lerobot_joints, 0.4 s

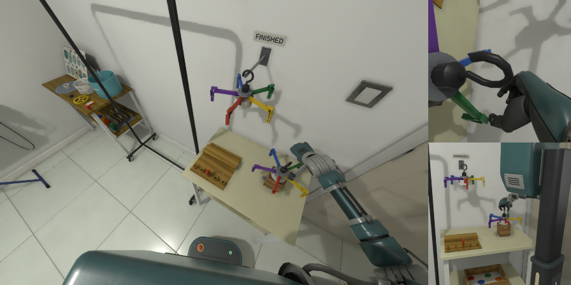R joints 6 50 -18 99 19 -43 -9, 560 -370 166, 32 -49 -81, 87 49 4, 23, tips 15 20 125, 15 73 126, 6 43 74, -10 40 66, -22 39 59. Torso joints 840. Base. Camera 127 5 788, 60 8 -80, 13 -99 0
{"j1.pos": 6.2, "j2.pos": 49.8, "j3.pos": -18.2, "j4.pos": 99.1, "j5.pos": 19.5, "j6.pos": -43.4, "j7.pos": -9.1, "grip.pos": 24, "thumb_x.pos": 14.6, "thumb_y.pos": 20.2, "thumb_z.pos": 124.6, "index_x.pos": 15.2, "index_y.pos": 72.9, "index_z.pos": 125.5, "middle_x.pos": 6.5, "middle_y.pos": 43.3, "middle_z.pos": 74.1, "ring_x.pos": -9.8, "ring_y.pos": 40.4, "ring_z.pos": 66.0, "little_x.pos": -21.5, "little_y.pos": 39.1, "little_z.pos": 59.2, "t1.pos": 840.4, "forward.pos": 0.0, "left.pos": 0.0, "turn_left.pos": 0.0}

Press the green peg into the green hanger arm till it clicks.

{"j1.pos": 5.5, "j2.pos": 49.6, "j3.pos": -17.9, "j4.pos": 98.8, "j5.pos": 18.8, "j6.pos": -42.4, "j7.pos": -8.8, "grip.pos": 24, "thumb_x.pos": 14.7, "thumb_y.pos": 20.2, "thumb_z.pos": 124.6, "index_x.pos": 14.5, "index_y.pos": 73.0, "index_z.pos": 125.2, "middle_x.pos": 6.4, "middle_y.pos": 43.5, "middle_z.pos": 74.2, "ring_x.pos": -9.8, "ring_y.pos": 40.3, "ring_z.pos": 66.1, "little_x.pos": -21.3, "little_y.pos": 39.1, "little_z.pos": 59.3, "t1.pos": 840.4, "forward.pos": -0.1, "left.pos": 0.0, "turn_left.pos": 0.0}
